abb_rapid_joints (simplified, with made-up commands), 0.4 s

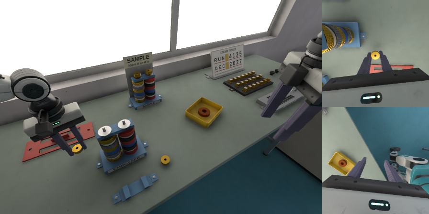R joints 140 65 -123 115 -67 94 -33, 377 -320 1052, 0 0 -100, -98 21 0, 69. L joints 111 52 -120 107 99 -73 83, 445 263 899, 1 -1 -100, -54 84 -1, 31. Torso joints 351. Base. Head -4 41. Camera 154 -6 1328, 75 -6 -66, -8 -100 0
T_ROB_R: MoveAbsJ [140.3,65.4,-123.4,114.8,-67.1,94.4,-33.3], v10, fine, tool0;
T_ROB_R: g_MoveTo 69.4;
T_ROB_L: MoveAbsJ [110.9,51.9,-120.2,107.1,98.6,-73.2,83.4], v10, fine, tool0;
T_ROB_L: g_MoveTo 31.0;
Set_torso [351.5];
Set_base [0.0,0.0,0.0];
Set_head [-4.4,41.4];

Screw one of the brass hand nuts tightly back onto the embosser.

T_ROB_R: MoveAbsJ [140.3,65.4,-123.4,114.9,-67.1,94.4,-33.2], v10, fine, tool0;
T_ROB_L: MoveAbsJ [123.3,47.1,-116.8,106.2,110.7,-82.8,126.9], v300, fine, tool0;
T_ROB_L: g_MoveTo 20.5;
Set_base [0.2,0.0,0.0];
